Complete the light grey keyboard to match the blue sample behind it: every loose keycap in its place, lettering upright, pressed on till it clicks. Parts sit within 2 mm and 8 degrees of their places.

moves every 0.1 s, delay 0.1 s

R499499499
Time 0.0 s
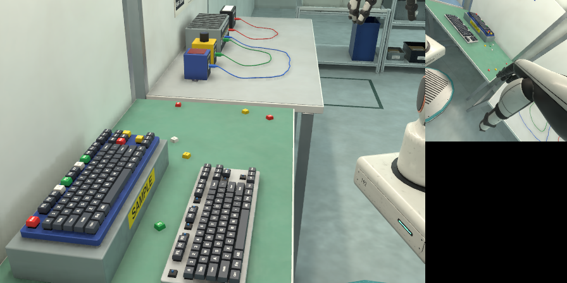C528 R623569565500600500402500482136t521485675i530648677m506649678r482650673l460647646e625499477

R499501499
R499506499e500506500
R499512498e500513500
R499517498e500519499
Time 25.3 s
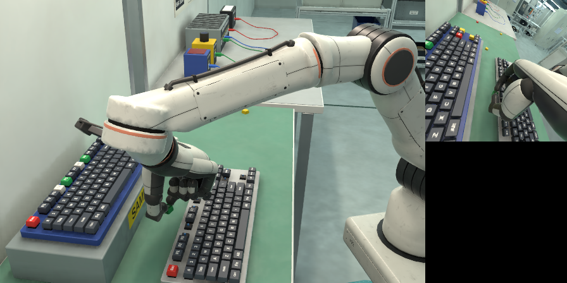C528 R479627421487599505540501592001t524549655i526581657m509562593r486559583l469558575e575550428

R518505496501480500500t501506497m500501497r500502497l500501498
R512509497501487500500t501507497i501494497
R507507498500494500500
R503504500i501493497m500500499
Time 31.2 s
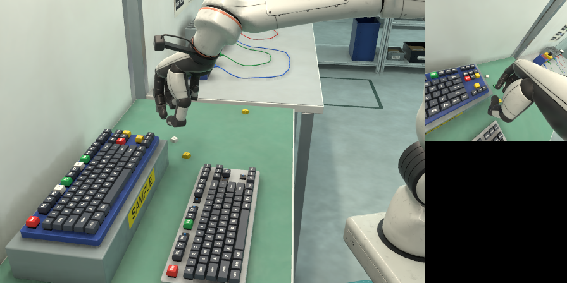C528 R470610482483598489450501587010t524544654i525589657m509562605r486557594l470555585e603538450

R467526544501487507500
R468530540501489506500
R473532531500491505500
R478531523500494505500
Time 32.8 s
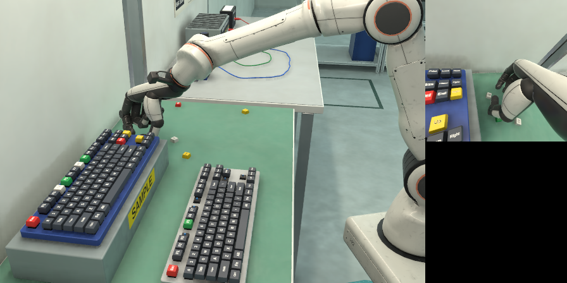C528 R448636504477596485430495572010t524544654i525589657m509562605r486557594l470555585e582545460

R496511494
R499506498
R501503500
R501501500
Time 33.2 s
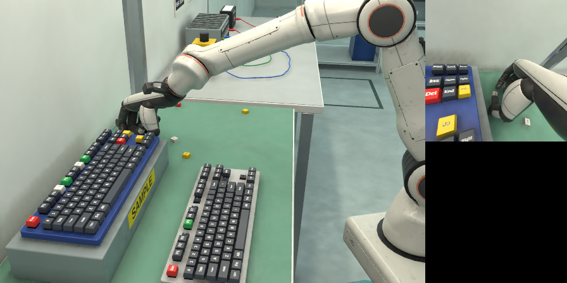C528 R447640502477596485430495572010t524544654i525589657m509562605r486557594l470555585e581545460

hold
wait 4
R501498499
R501498498
hold
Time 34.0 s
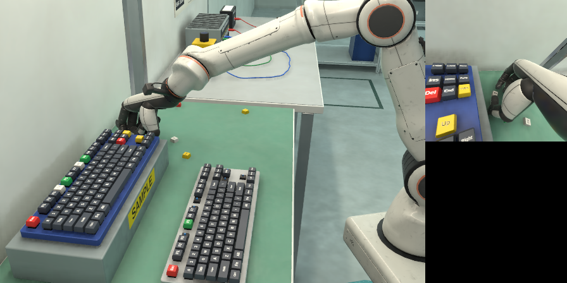C528 R447640502477596485430495572010t524544654i525589657m509562605r486557594l470555585e581545460

hold
hold
Rt500503500i500494499
hold
Rt500503500i501495500
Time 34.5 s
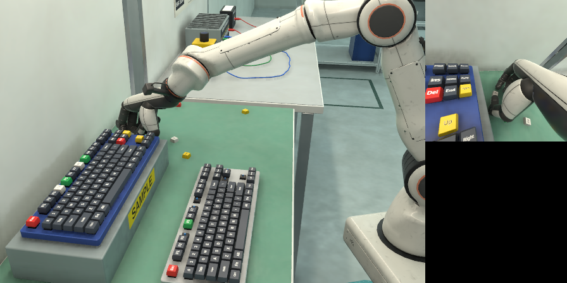C528 R447640502477596485430495572006t524546654i525585656m509562605r486557594l470555585e581545460

Rt500503500i500495500
Rt500503500i500495500
Rt500503500i501495500
Rt500499500i500499500
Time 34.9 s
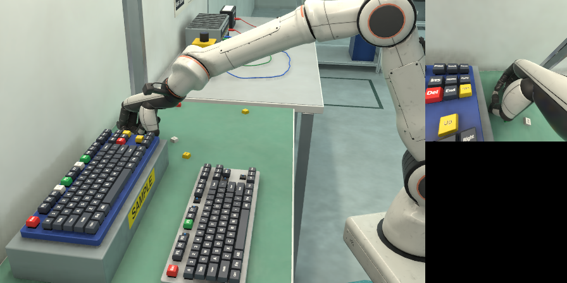C528 R447640502477596485430494572001t524549655i526581657m509562605r486557594l470555585e581545460

Rt501502499i501497498m500500499r500500499l501500499
Rt501504498i501496497m500500496r500500496l501501496
Rt501506498i501495497m500500495
R501498500m500500495r500500496l501501496
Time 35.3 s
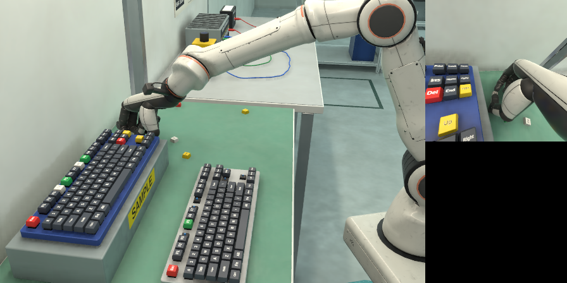C528 R447640502477596485430495572002t525548655i526580657m509562601r486557590l470556581e581545460

R501496500t501507497i501494497m500500495r500500496l501501497
R505490500m500500496r500500496l501501497
R512482501500499500500m500500496r499501496l500501497
R524476502500498500500m500500496r499501496l500500497
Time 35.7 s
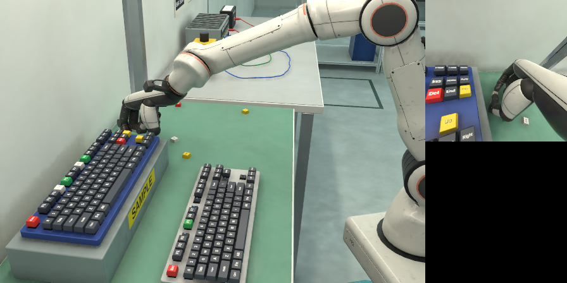C528 R449636502477596485430495571001t525548655i526580657m509562595r486558586l470558577e584544460

R538475502500497500500m500500496r500501496l500501497
R549477501500495500500m500501496r500501496l500501497
R555481498500494500500
R557485494499494499500m500502498r499502498l500501498
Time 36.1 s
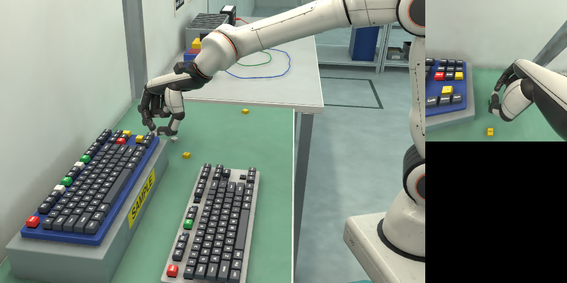C528 R468626502477596484426493567002t525548655i526580657m509563590r486559581l469559573e602538454

R558487488499493498500
R556489481499491498500
R553491473499490499500
R545494464499490499500r500501499
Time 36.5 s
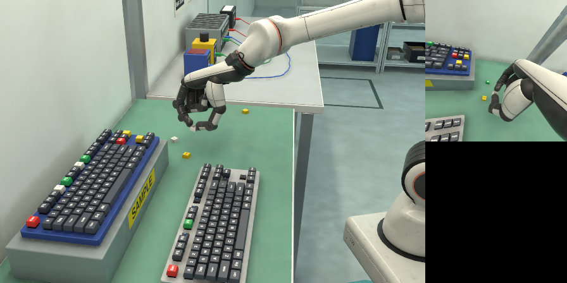C528 R492621494478596481419493558003t525548655i526580657m509564589r486560580l469560572e625537444

R534497454499489498500
R522499447499489498500
R511501442499489498500
R500503441499490498500
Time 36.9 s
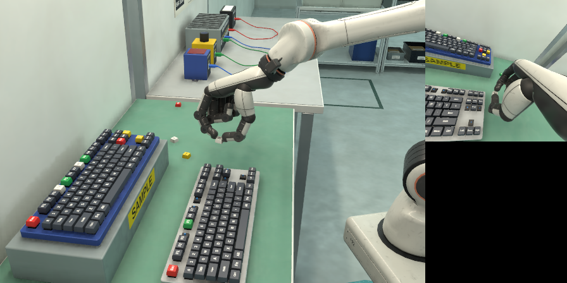C528 R503621472482596479411493545003t525548655i526580657m509564589r486561579l469560572e641541439

R491505440499491498500
R484506441499492499500
R479508446498493500500
R478509452498494500500
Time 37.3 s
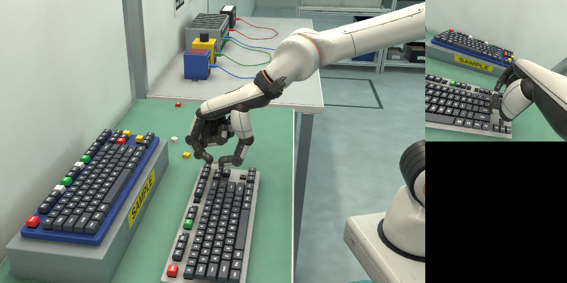C528 R496623447486596478406494535003t525548655i526580657m509564589r486561579l469560572e638540446

R479510460498495500500
R483510470
R487510479499498501500
R492508487499498501500
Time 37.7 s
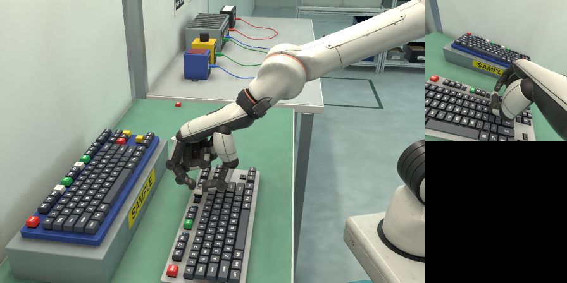C528 R489628434488596476405495530003t525548655i526580657m509564589r486561579l469560572e629538449

R497505494
hold
R500500500
hold
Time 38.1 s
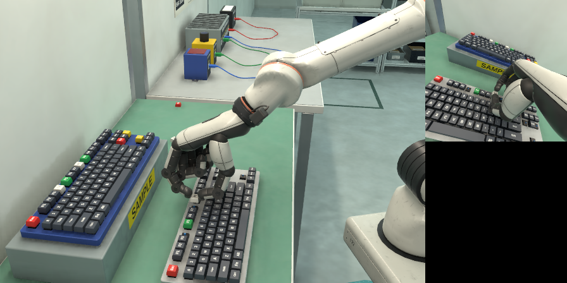C528 R488629432487596476404495529003t525548655i526580657m509564589r486561579l469560572e627538449

hold
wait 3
R500501501
hold
hold
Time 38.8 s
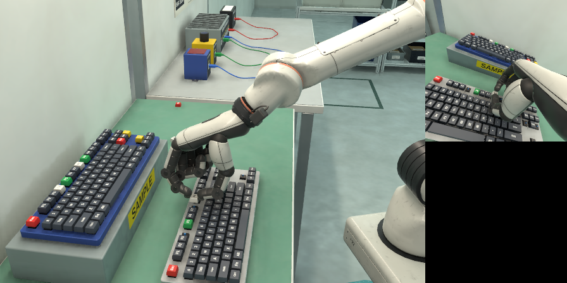C528 R488630432487596475404495529003t525548655i526580657m509564589r486561579l469560572e627538449

hold
R500503500500499500500
R500507501
R500509501500499500500
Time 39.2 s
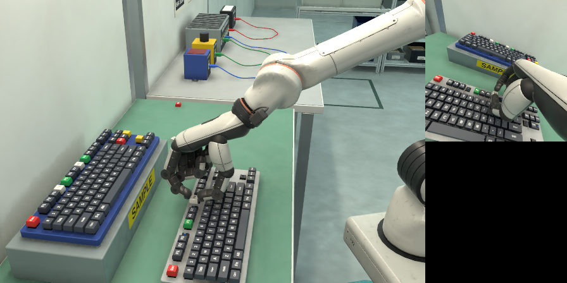C528 R488631432488596475404495528003t525548655i526580657m509564589r486561579l469560572e626538449

R500506500
hold
hold
hold
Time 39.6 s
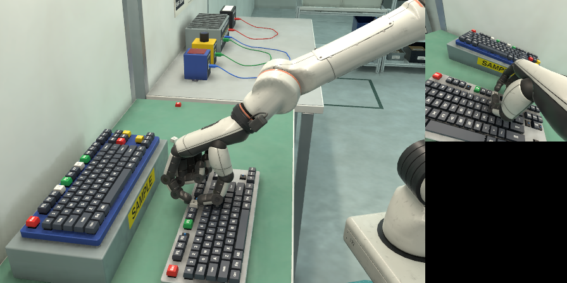C528 R488633432488596475404495528003t525548655i526580657m509564589r486561579l469560572e625537449

Rt500504498i500497499
Rt500501500i500499500
Rt500499500i500501500
Rt500498500i500502500
Rt500497500i500503500
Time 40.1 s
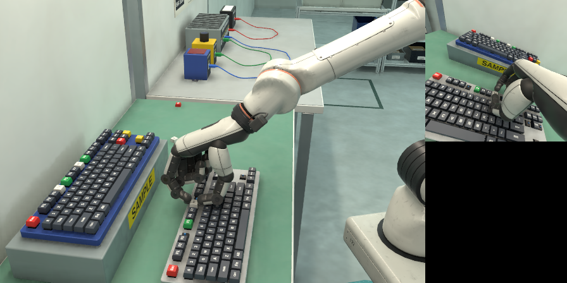C528 R488633432487596475404495528003t525548655i526581657m509564589r486561579l469560572e625537449

R501499500500500499500t500497500i499506500m500498506r500497504l500499502
R503496499503499496500t500499500m500499508r500497509l501497508
R505493499506498493500m500500508r500497509l501498505
R506494499508498491500t500501500m499500508r500499503l501497505
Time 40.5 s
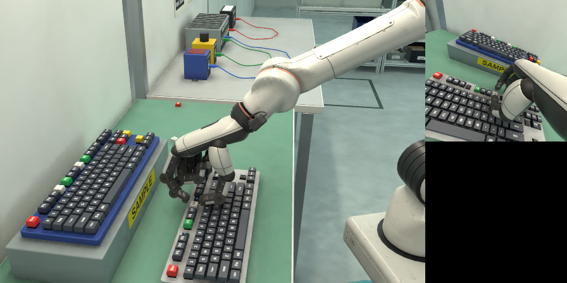C528 R489632432491597478404498527008t524545655i525587657m509563596r486557586l469557577e625537449

R506497500508499490500m499499507r500500503l501498504
R506499499508499490500m500499505r500500503l501498504
R505499499508499491500l501500503
R503499500505499494500m500500502r500500503
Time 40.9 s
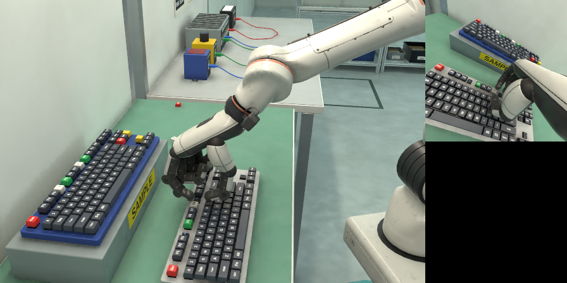C528 R492631432506599489404508525007t524546655i525588657m509562604r486557591l470554582e620537449

Rl500501502
hold
hold
R501504500
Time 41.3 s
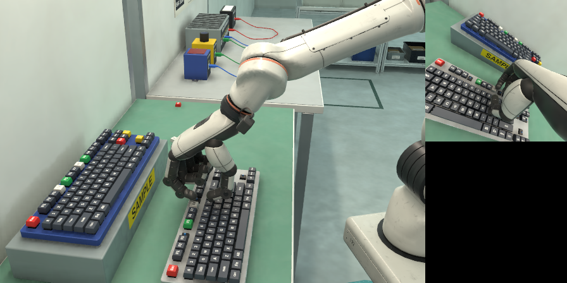C528 R493631433509599492404511525007t524546655i525588657m509562605r486557593l470555584e619537449

R501510500
R501513500
R501512500
R502512499
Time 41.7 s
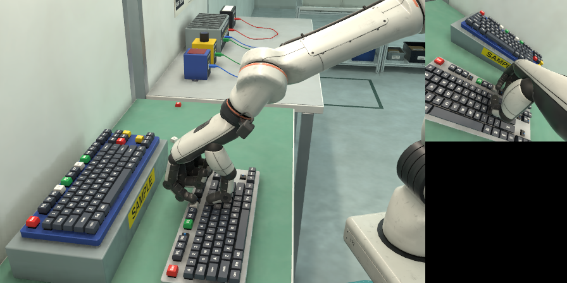C528 R492633433508599492404510525006t524546655i526586655m509562605r486557593l470555585e618537448

R503510499
Ri499503504
hold
R503508499t500498500i498506505
R503500499t500497500i498507505
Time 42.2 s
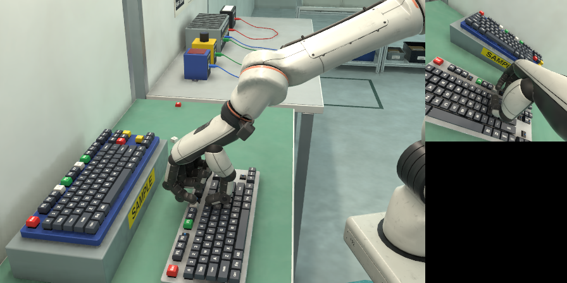C528 R492634433507599492404509525006t524546655i526585654m509562605r486557593l470555585e618537448

R503490499t500498500
R502486501i498507504
R501483505i500501500
R503475519500501501500i501497498
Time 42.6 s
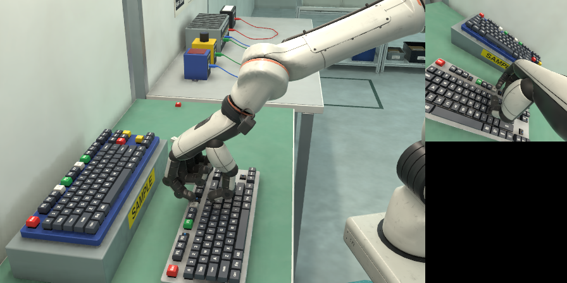C528 R493630433509599492404511525012t524544655i524593659m509562605r486557593l470555585e620537449

R504467534501502502500
R503468547502503502500i500498498
R500475554502503502500i500499499
R494483559502503502500
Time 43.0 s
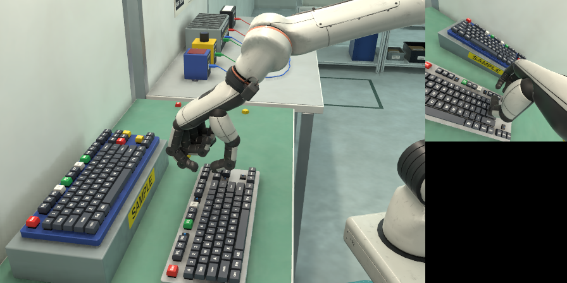C528 R494617449506600494404507529011t524544655i525590657m509562605r486557593l470555585e626538448

R489490559503503503500
R483498558504504503500
R479504558504504503500
R473510554503503503500
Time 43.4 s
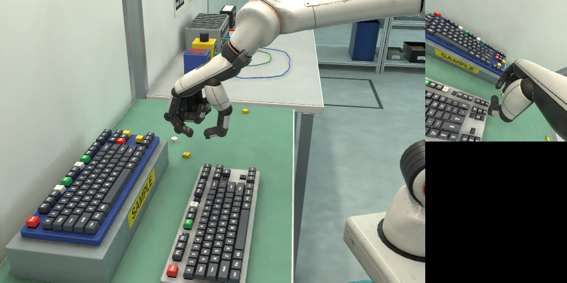C528 R488614474502600496406503533010t524544655i525590657m509562605r486557593l470555585e619537448

R470515550503503504500
R467521545504504504500
R467525539504504504500
R470527530
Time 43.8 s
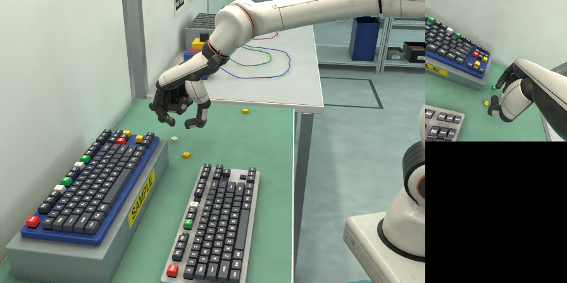C528 R475621495498600499407499537010t524544655i525590657m509562605r486557593l470555585e603538453

R475526522502502503500
R484522513
R491517506502501502500
R496510502
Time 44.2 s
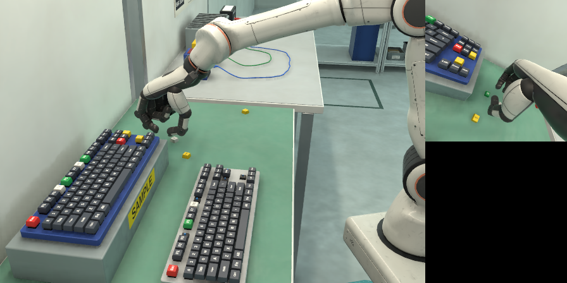C528 R466632504497600501408496539010t524544655i525590657m509562605r486557593l470555585e593541458

R499505500
R500502499
hold
hold
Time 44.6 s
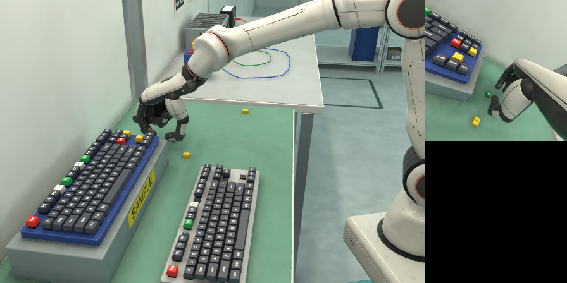C528 R465634505496600502408495540010t524544655i525590657m509562605r486557593l470555585e592541458

hold
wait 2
R501498499
hold
hold
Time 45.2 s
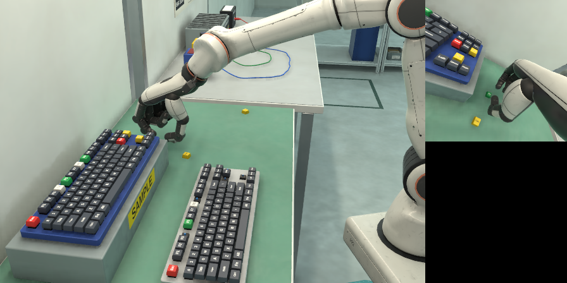C528 R465634504495600502408495540010t524544655i525590657m509562605r486557593l470555585e593541458

hold
R499505496
R498511493500501500500
R498514493
R499511496
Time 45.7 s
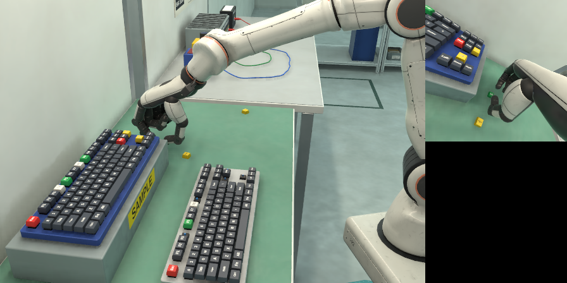C528 R464637502496600502409495540010t524544655i525590657m509562605r486557593l470555585e591541458

R501507498
R501503500500500501500
hold
hold
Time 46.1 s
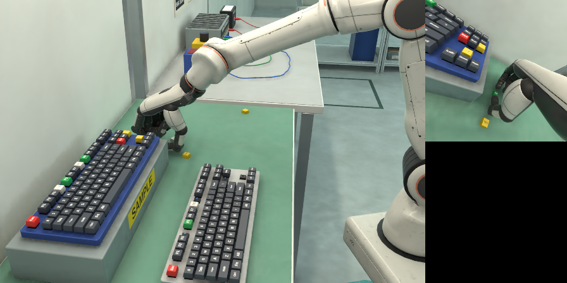C528 R464640502495600502409494540010t524544655i525590657m509562605r486557593l470555585e591541458

hold
Rt500504500i500495500
hold
Rt500504500i501495500
Rt500503500i501495500
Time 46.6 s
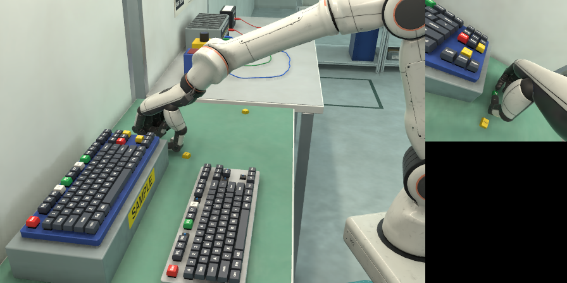C528 R464640502495600502409494540005t524547655i525586657m509562605r486557593l470555585e591541458

Ri501495500
Rt500503500i500495500
Rt500504500i500494500
Rt500500499i500498499
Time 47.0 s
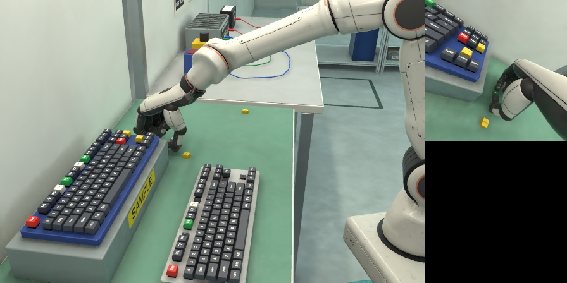C528 R464640502495600502409494540001t524550655i526581658m509562605r486557593l470555585e591541458

Rt501503498i501496497m500500497r500501498l500500498
Rt501505496i501494495m500499495r500500496l501500496
R501498499t501506497m500500495r500500496l501501496
R501496499t501507497i501493497m500500495r500500496l501501496
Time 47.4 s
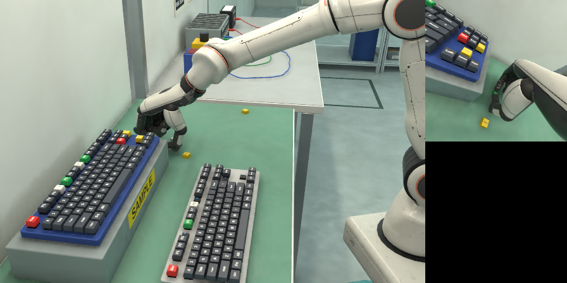C528 R464640502495600502409494540001t524548655i526580657m509561601r486557590l470556582e591541458

R503488498i501494498m500500495r500500496l501501496
R506478497m500500496r500501496
R514467492500499500500i501494497m500500496r500501496l500501497
R524460484m500500496r499501496l500501497
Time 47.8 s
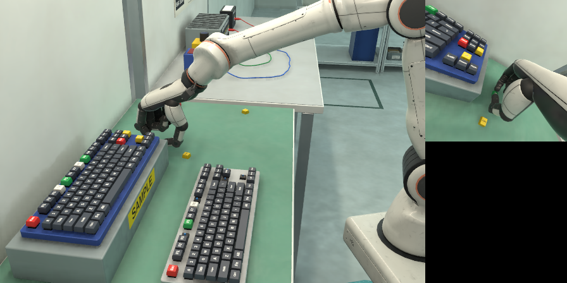C528 R466633501495600502409494540001t525549655i526580657m509561595r486557585l470557577e596540456

R531459474500498500500m500500496r499501496l500501497
R536465465500497499500
R537473457499496499500m500502498r500502498l500501498
R534481450499496499500
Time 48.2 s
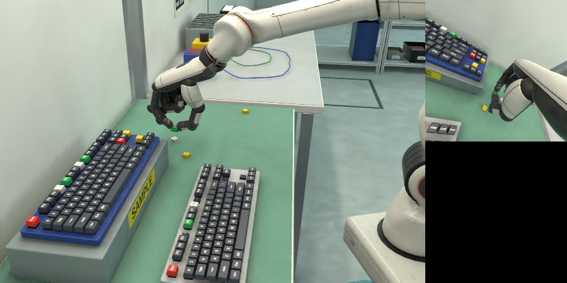C528 R479617488494600503407493537001t525549655i526580657m509562591r486558581l469558574e616537448

R528492445500496498500
R521501442500496498500t500507497m500501499r499502499
R514509441499496498500
R508517441
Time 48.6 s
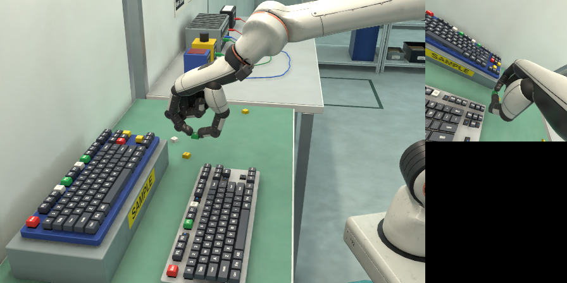C528 R490614464493600503406493532002t524549655i526580657m509564589r486561580l469559572e630538447

R502523448499497499500
R498526457499497499500
R497524469
R497521481498498500500
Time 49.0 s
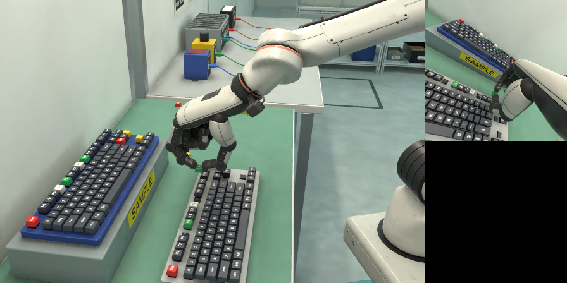C528 R490624443494600503404494529002t524549655i526580657m509564589r485561580l469559572e626537450

R498514491
R499508496
R500503499499500500500
hold
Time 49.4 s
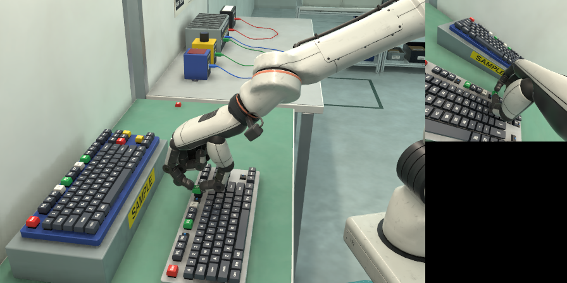C528 R489629439494600502404494527002t524549655i526580657m509564589r485561580l469559572e624537449

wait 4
R500500501
hold
hold
hold
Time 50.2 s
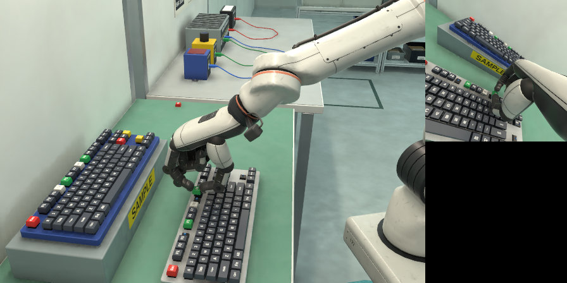C528 R489630439494600501404494528002t524549655i526580657m509564589r485561580l469559572e624537449

R500504501
R500508501500499500500
R500508500
R500505500
hold
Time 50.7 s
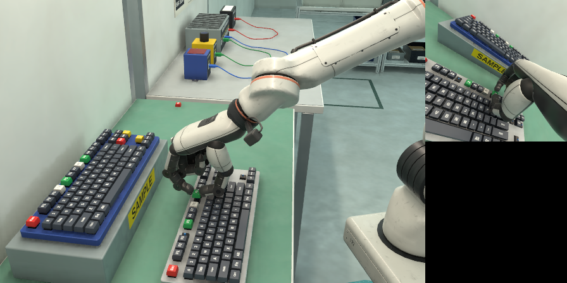C528 R489632439495600501404494527002t524549655i526580657m509564589r485561580l469559572e623537449

R501501501
hold
hold
Rt501505498i501495497
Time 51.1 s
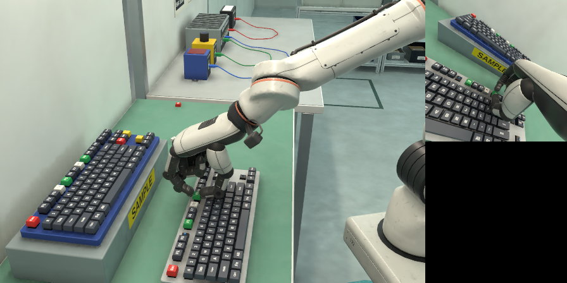C528 R489633440495600501404494527002t524549655i526580657m509564589r485561580l469559572e623537449

Rt500502499i500498499
Rt500499500i500501500
Rt500498500i500502500
Rt500497500i500503500
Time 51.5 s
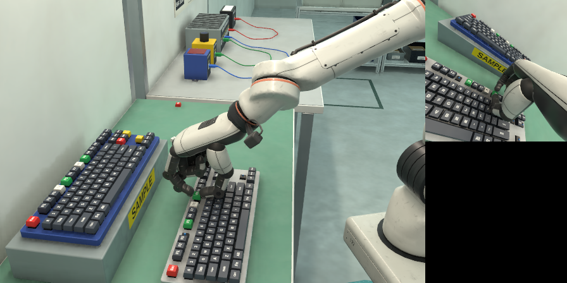C528 R489633440494600501404494527003t524548655i526581657m509564589r485561580l469559572e623537449

R501499501499500499500t500496500i499506500m500498506r500497504l501498504
R504496501497500496500t500499500m500499508r501496505l500498504
R508493502496500492500m500500508r500498508l501498508
R510494502495500490500m500500508r500499505l501499506
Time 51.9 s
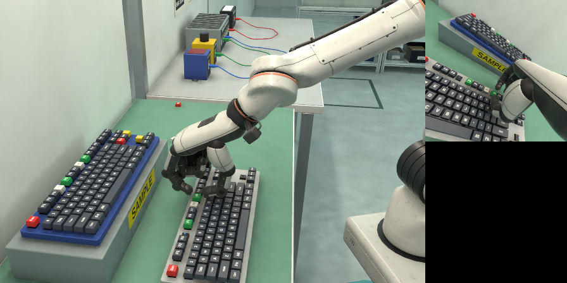C528 R491632440500600498404501527008t524545655i525587657m509563597r486557586l469557578e623537449

R509497501494499491500i500500499m500500503l500500504
R506499500496499494500m500500503r500500503l500500502
Rm499500503r500500503l501500502
Rr500500503l501500502
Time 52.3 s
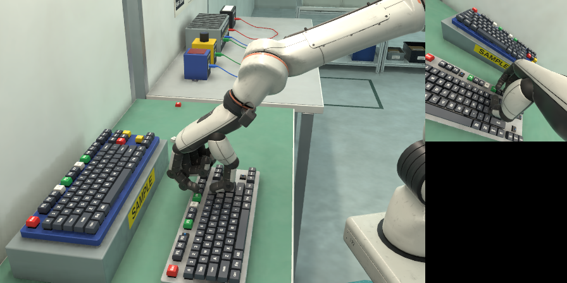C528 R494631439509599492404511526008t524546655i525588657m509562602r486557591l469556583e621537449

Rm500500503r500500503l501499502
R500500501m500500502
R500504501
R501509500m500500501
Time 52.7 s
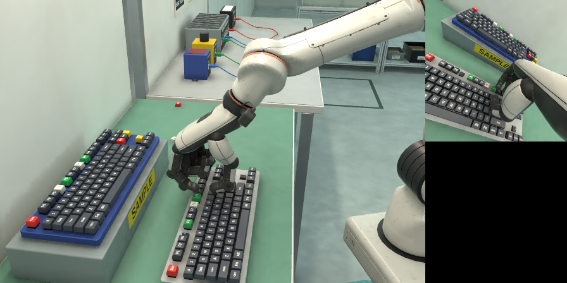C528 R494632440509599492404511526008t524546655i525588657m509562605r486557593l470555585e621537449

R501511500
R501512500
R502512500i500500502
hold
